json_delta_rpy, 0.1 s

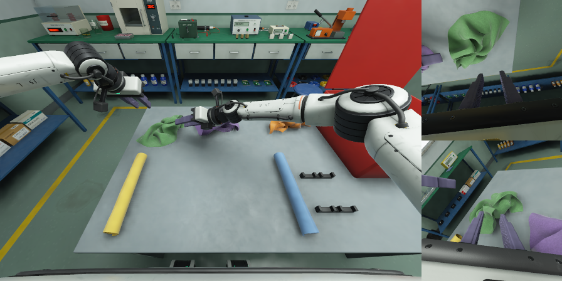R 626 126 884, 35 79 -50, 45 -61 -65, 40. L 644 280 969, 57 0 -82, 0 100 0, 40. Base. Head 0 48. Camera 149 0 1299, 67 0 -74, 0 -100 0

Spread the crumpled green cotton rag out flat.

{"right": {"position": {"x": 1.8, "y": 5.9, "z": -3.3}}}
